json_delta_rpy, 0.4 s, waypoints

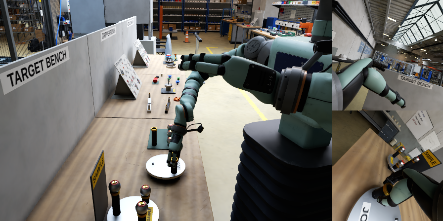R 380 -193 83, 1 -1 -100, 69 72 0, 32, tips 13 17 104, 20 61 106, 5 61 105. L 483 240 569, 19 -95 -23, -92 -10 -38, 81, tips 13 10 103, 18 -89 104, 3 -89 105. Base. Camera 677 619 672, -28 -88 -39, -96 29 2

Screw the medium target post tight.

{"right": {"position": {"x": 2.8, "y": -1.9, "z": 2.0}, "rotation": {"roll": 0.7, "pitch": 0.5, "yaw": 34.8}, "grip": 0.39, "thumb": {"thumb_x": 0.0, "thumb_y": -0.2, "thumb_z": 0.0}, "index": {"index_x": 0.0, "index_y": -0.7, "index_z": 0.1}, "middle": {"middle_x": 0.0, "middle_y": 0.1, "middle_z": 0.0}}, "left": {"position": {"x": 0.3, "y": 0.7, "z": -0.3}, "rotation": {"roll": -0.1, "pitch": 0.0, "yaw": 0.0}}}
